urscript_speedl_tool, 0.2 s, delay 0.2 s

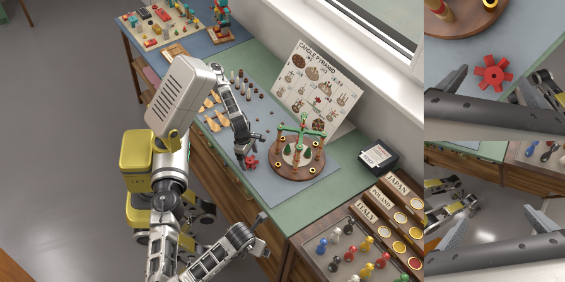R 70 1218 548, 16 94 30, 87 0 -49, 110. L 109 1462 1059, 23 97 -12, -48 0 -88, 100. Base. Camera 1508, -3 78 62, 100 4 0

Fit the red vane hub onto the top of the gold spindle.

speedl(in_tool([0.000, 0.000, 0.000, 0.00, 0.00, 0.00]), a=5) # right
rq_move(0) # right
speedl(in_tool([-0.004, 0.001, 0.012, 0.00, 0.00, 0.00]), a=5) # left
rq_move(24) # left
set_base([0.000, 0.000, 0.00])
